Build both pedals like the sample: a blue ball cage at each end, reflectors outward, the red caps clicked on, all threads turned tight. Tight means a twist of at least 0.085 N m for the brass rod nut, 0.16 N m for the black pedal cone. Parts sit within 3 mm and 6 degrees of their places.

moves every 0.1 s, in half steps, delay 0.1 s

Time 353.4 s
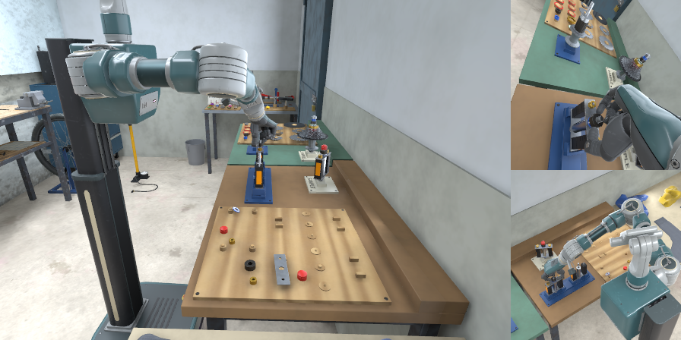C523 R503586502501600498544501590014t517526606i517567608m507543570r490541561l478540556e481512404

R500500504501434502500r500500502e501562493
R499498503502428499500r500500502e499602494
R496500500500424500500l501499502e498618510
R496502502500416500500l501499502e501602541
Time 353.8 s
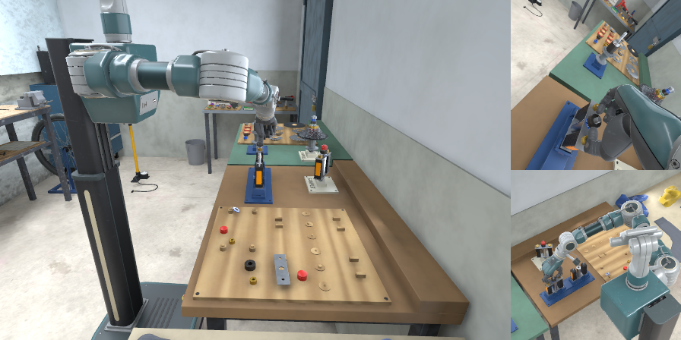C523 R504586503501600499499501600015t517526606i517567608m507544574r490540565l478540557e482520404

R497502503498400501500
R498500505500408500500
R495498504500446500500
hold
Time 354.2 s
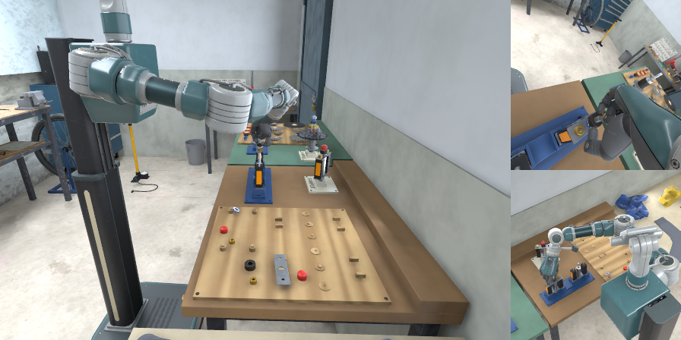C523 R504586503500600499439501580015t517526606i517567608m507544574r490540566l479539559e483535415

hold
hold
hold
R500502504500506500500t500502500i500497500
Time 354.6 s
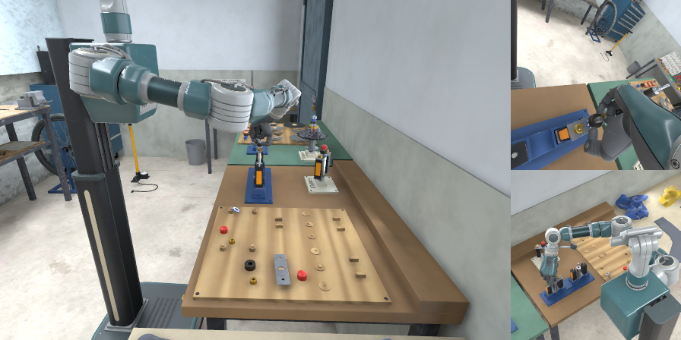C523 R504586503501600499434501575015t517526606i517567608m507544574r490540566l479539559e483535417

R500502504500518500500t500505500i500495500
R499502503499554498500i500495500e492492453
R499500498499590498500t500499500e488472426
R497498497502598499500t501502498i501497498r500500499
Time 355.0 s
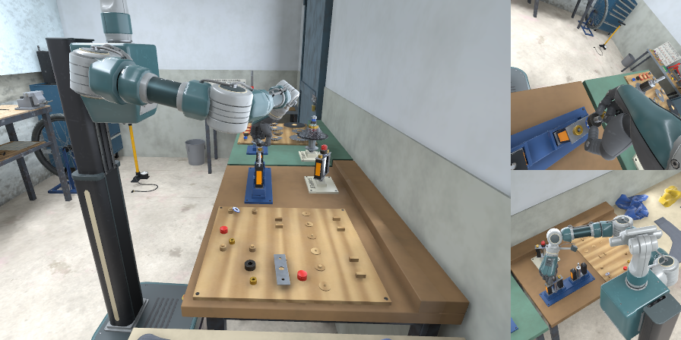C523 R504586503501600499447502585011t517529607i518564608m507544574r490540566l479539559e483534413

R496498500502588499500t501506497i501494496m500500497r500500497l500500498e490458450
R499500503502580499500t501509496i502491494
R501498502502576499500t501508497i502491495m500500497r500500497l501500497e499444483
R498498501500572500500t501509497i502490496m500500497r500500497
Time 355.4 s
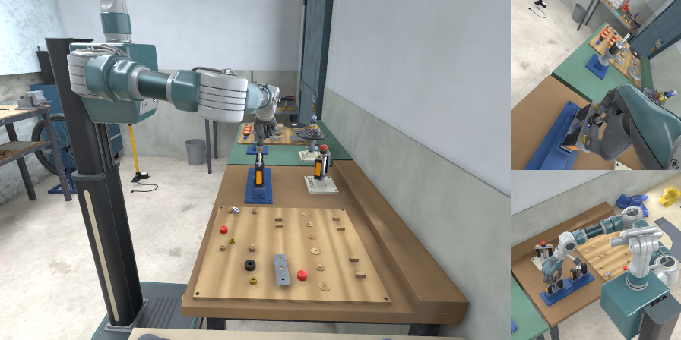C523 R504586503501600499509501600009t518530606i518563607m507544572r491540564l479539558e481526402

R496498502500570500500m500500497l501501498
R496500502500574500500m500500497r500500497l500500498
R496500502500586500500t500509496m500500497l500500498
R496500502500596500500m500500497r499500497l500500498
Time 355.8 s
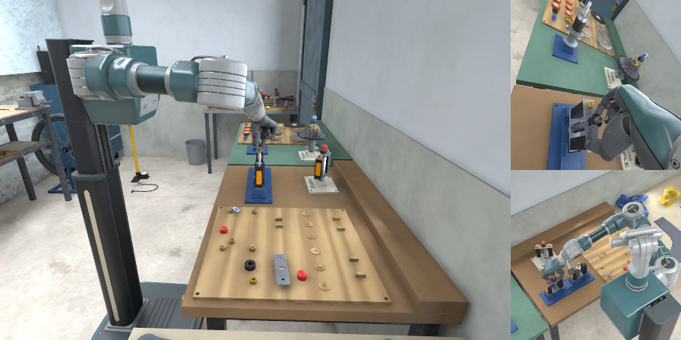C523 R504586502501600499557500582009t518530606i518563608m507544568r491540561l479540555e481521402

R497500503500608500500m500500497l500501498
R497500503500618500500
R499500503500622500500m500501498r500501498l500501498e514534606
R499500503498624501500e508528613
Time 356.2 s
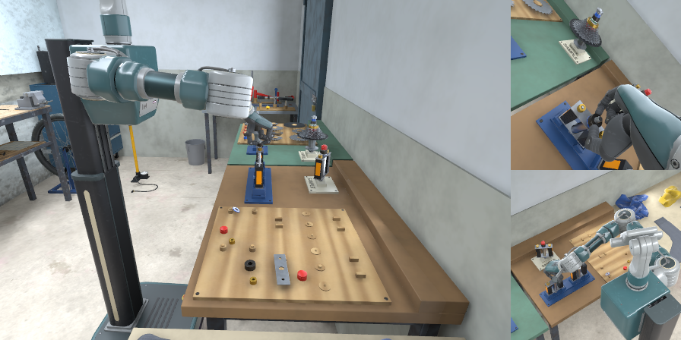C523 R504586502501600500598499522009t517530606i518563608m507544564r490540558l479540553e484528415

R497500503498624501500e504512613
R497500503498620501500r500502499l500501499e499504606
R499500503498584501500
R499498503498538501500e497500532
